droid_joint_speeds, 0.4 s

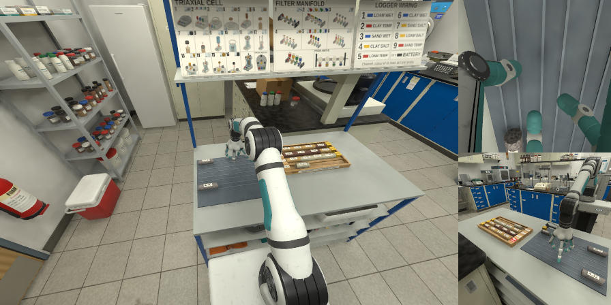R joints 0 53 66 0 61 -125, 741 -4 949, 0 -1 -100, -57 82 -1, 52, tips 0 -34 147, 112 -36 130, 20 27 146, -20 28 146, -112 -36 130. Torso joints 711. Base. Camera 25 171 1663, 72 -14 -68, -18 -98 0

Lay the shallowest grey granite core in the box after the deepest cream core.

[-0.37, 0.30, -0.54, 0.00, 0.25, -0.90, 0.67, 0.000, 0.000, 0.000, 0.000, 0.000, 0.000, 0.000, 0.000, 0.000, 0.000, 0.000, 0.000, 0.000, 0.000, 0.000, 0.000, 0.000, 0.000, 0.000]
